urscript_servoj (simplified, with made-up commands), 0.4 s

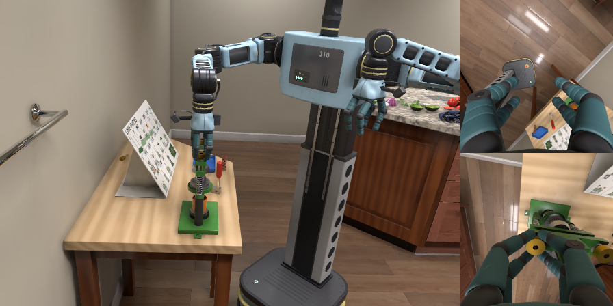R joints 82 19 -85 68 -98 89 -5, 560 -86 1031, 0 -1 -100, -58 -81 1, 2, tips 19 -9 131, 19 10 131, -19 8 131, -19 -12 132. L joints 86 86 -64 140 -73 104 46, 303 279 1165, -1 0 -100, 98 -18 -1, 54, tips 18 35 131, 19 -35 131, -19 -36 131, -19 35 131. Torso joints 809. Base. Camera 1246 633 1455, -69 -61 -39, -68 73 6
right: servoj([1.4289, 0.3259, -1.4869, 1.1852, -1.7132, 1.5581, -0.0935])
right: rq_move(250)
right: set_thumb([0.019, -0.009, 0.131])
right: set_index([0.019, 0.010, 0.131])
right: set_middle([-0.019, 0.008, 0.131])
right: set_ring([-0.019, -0.012, 0.132])
left: servoj([1.5029, 1.4923, -1.1251, 2.4490, -1.2743, 1.8187, 0.8094])
left: rq_move(132)
left: set_thumb([0.018, 0.035, 0.131])
left: set_index([0.019, -0.035, 0.131])
left: set_middle([-0.019, -0.036, 0.131])
left: set_ring([-0.019, 0.035, 0.131])
set_torso([0.809])
set_base([0.000, 0.000, 0.0000])

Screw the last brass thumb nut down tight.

right: servoj([1.4250, 0.3336, -1.4806, 1.1979, -1.7178, 1.5519, 0.0187])
right: rq_move(255)
right: set_thumb([0.019, 0.019, 0.114])
right: set_index([0.019, -0.028, 0.104])
right: set_middle([-0.019, -0.028, 0.104])
right: set_ring([-0.019, 0.028, 0.104])
left: servoj([1.5032, 1.4933, -1.1248, 2.4502, -1.2738, 1.8185, 0.8097])
left: set_middle([-0.019, -0.035, 0.131])
